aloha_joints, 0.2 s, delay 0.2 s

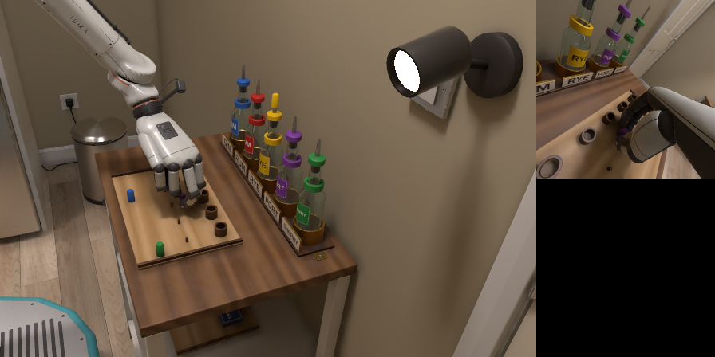R joints -7 23 121 -73 52 110, 568 -71 36, -1 -2 -100, 34 -94 2, 20, tips 22 47 175, 34 89 177, 9 89 177, -14 57 93, -30 56 84. Torso joints 464. Base. Camera 364 -945 690, 36 75 -56, 91 -40 5
[-0.115, 0.401, 2.113, -1.270, 0.901, 1.917, 0.15, 0.022, 0.047, 0.175, 0.034, 0.089, 0.177, 0.009, 0.089, 0.177, -0.014, 0.057, 0.093, -0.030, 0.056, 0.084, 0.464, 0.000, 0.000, 0.000]

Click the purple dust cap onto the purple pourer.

[-0.108, 0.402, 2.111, -1.272, 0.898, 1.914, 0.20, 0.021, 0.044, 0.177, 0.034, 0.089, 0.178, 0.009, 0.089, 0.178, -0.014, 0.057, 0.094, -0.030, 0.056, 0.085, 0.464, 0.000, 0.000, 0.000]
